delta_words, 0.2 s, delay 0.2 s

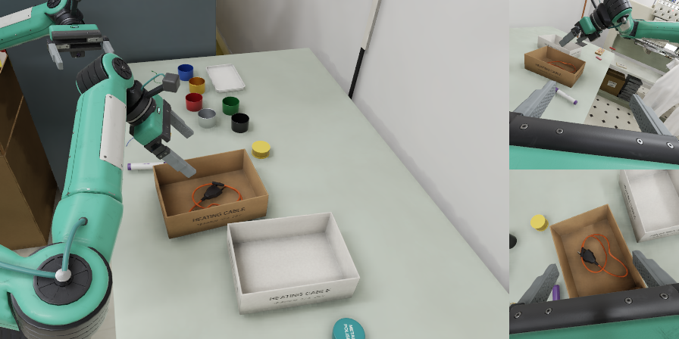R -101 547 628, 61 78 8, 14 -1 -99, 110. L -366 507 886, 49 16 -86, -85 -15 -51, 110. Camera 1457, 4 69 73, 100 -6 0

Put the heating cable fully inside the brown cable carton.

done
